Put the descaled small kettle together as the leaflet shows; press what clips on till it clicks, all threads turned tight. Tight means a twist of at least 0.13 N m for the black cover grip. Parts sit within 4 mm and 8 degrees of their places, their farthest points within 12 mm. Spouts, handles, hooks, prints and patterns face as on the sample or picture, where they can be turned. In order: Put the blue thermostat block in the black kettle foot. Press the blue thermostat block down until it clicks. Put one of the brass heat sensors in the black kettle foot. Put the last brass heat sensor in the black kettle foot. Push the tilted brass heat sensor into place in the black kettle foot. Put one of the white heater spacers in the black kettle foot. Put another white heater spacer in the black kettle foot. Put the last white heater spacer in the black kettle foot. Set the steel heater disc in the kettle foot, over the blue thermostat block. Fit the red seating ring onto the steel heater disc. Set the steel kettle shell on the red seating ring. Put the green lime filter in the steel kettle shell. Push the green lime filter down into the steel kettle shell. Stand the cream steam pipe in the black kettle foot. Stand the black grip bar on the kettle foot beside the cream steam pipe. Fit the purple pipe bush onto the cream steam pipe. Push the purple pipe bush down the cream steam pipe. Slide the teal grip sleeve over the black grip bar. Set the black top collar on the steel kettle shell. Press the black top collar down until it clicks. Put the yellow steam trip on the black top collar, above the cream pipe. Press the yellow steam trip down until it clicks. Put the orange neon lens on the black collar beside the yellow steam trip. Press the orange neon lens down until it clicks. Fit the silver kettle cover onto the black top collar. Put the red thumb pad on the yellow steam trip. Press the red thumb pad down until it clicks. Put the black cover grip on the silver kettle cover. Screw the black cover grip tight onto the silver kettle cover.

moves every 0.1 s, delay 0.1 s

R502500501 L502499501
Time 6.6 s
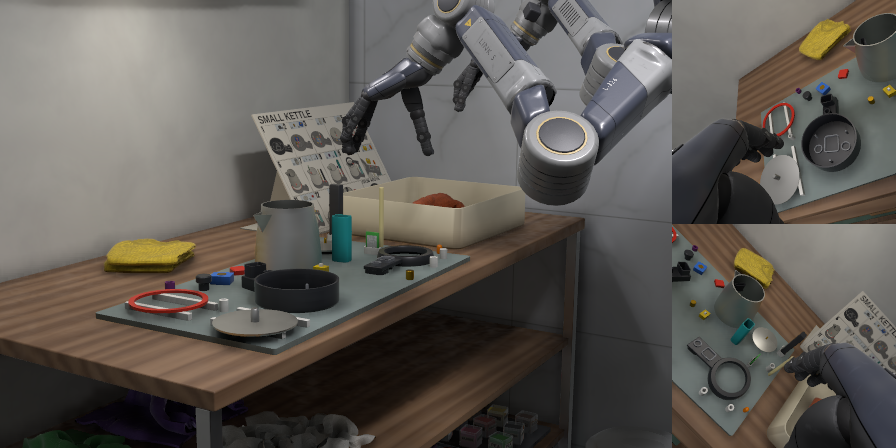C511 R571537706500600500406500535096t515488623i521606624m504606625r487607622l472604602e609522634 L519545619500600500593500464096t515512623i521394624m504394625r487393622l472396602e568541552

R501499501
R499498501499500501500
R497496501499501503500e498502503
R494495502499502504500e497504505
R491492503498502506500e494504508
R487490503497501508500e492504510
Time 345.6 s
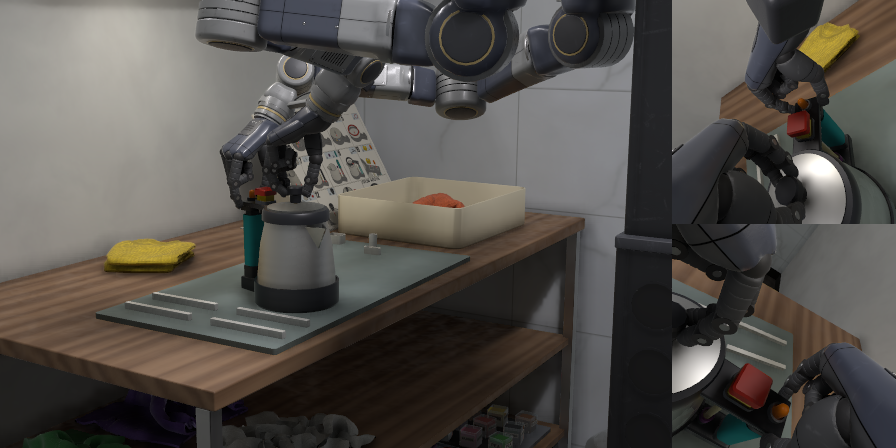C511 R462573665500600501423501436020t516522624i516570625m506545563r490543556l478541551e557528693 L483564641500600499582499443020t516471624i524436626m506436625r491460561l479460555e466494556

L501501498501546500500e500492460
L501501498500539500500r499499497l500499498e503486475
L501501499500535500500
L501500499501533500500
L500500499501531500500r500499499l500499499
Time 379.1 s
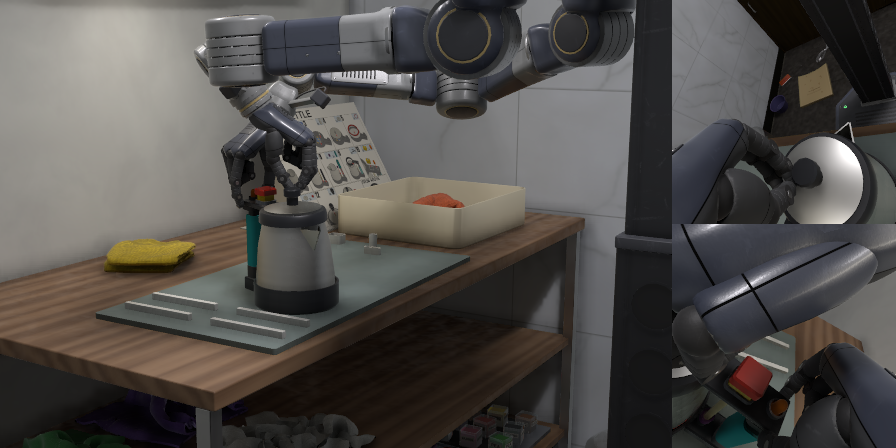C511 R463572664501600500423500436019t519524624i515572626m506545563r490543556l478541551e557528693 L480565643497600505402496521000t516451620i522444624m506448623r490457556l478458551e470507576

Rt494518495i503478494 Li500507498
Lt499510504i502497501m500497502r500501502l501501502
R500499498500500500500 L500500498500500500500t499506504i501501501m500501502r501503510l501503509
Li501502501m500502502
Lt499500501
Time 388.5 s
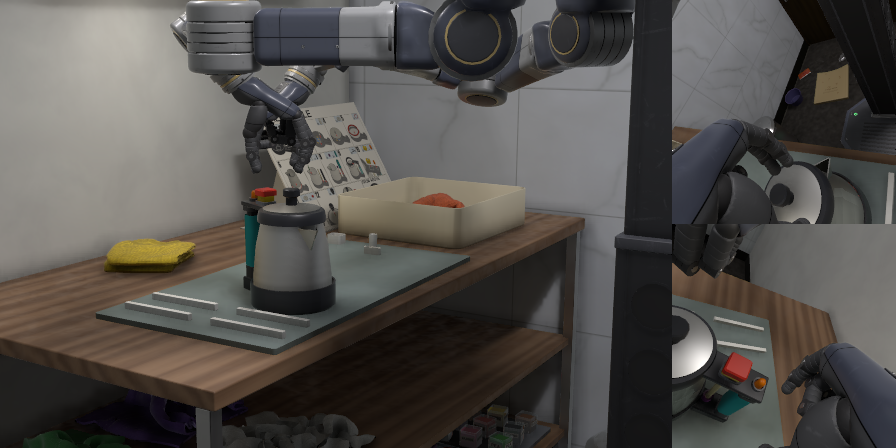C511 R477555676501600499409500459034t515513624i515580625m506543575r490540566l479540559e573523703 L475551625500600500403500478050t515486624i523421626m506421625r490460566l479461560e465502549

R523486522500509499500 L489483472500483499500e503492462
R515491513500505499500 L489485473500485499500
R507495505 L492488479499489500500
L495492488499493500500
L498497495500497500500
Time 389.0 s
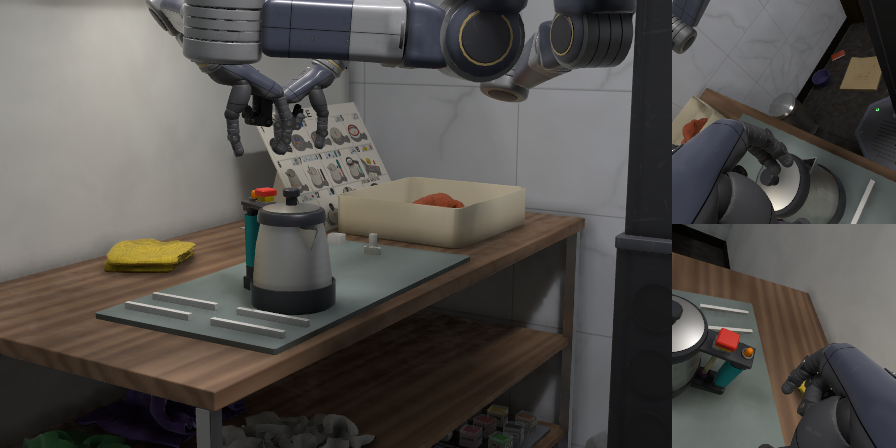C511 R483550682501600498405501468034t515513624i515580625m506543575r490540566l479540559e580522706 L469544613501600500411501455050t515486624i523421626m506421625r490460566l479461560e467499532

hold
L502499500
hold
hold
hold
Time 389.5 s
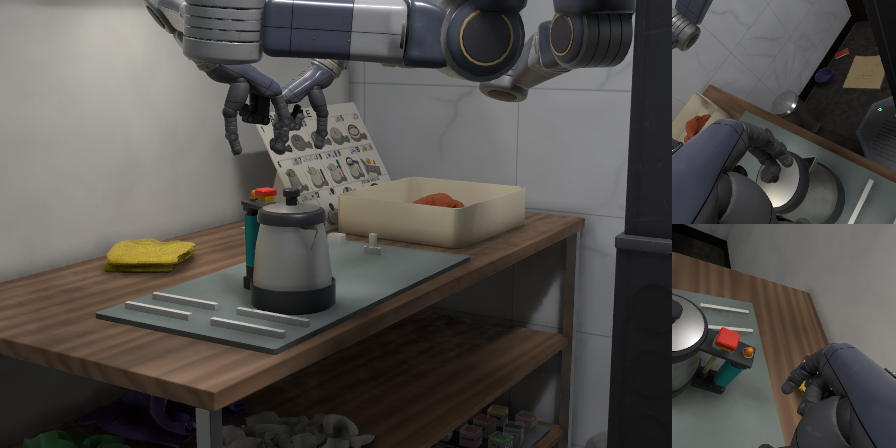C511 R483551683501600498405501468034t515513624i515580625m506543575r490540566l479540559e580522706 L469543613501600500411501454050t515486624i523421626m506421625r490460566l479461560e467499532

hold
R501500500
hold
hold
hold
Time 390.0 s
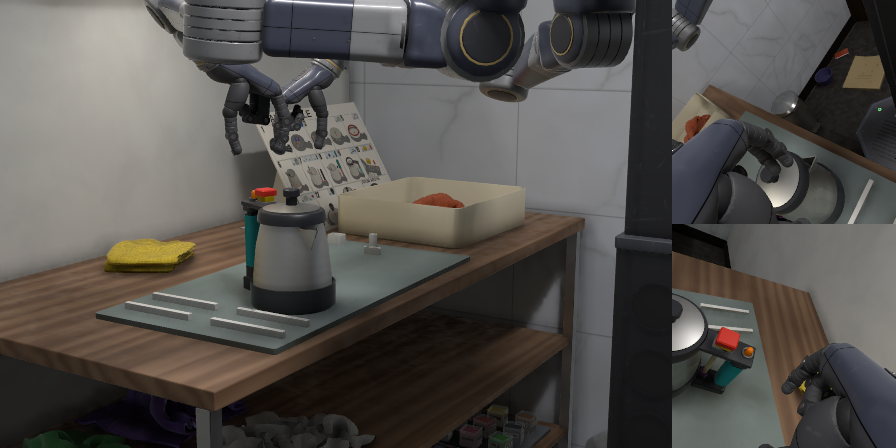C511 R483551683501600498405501467034t515513624i515580625m506543575r490540566l479540559e580522706 L469543613501600500411501454050t515486624i523421626m506421625r490460566l479461560e467499532

hold
hold
hold
hold
hold
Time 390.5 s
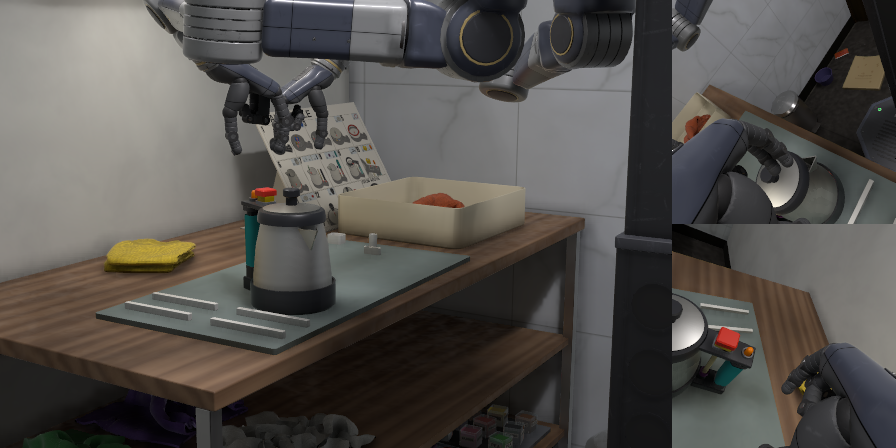C511 R483551683501600498405501467034t515513624i515580625m506543575r490540566l479540559e580522706 L469543613501600500411501454050t515486624i523421626m506421625r490460566l479461560e467499532

done
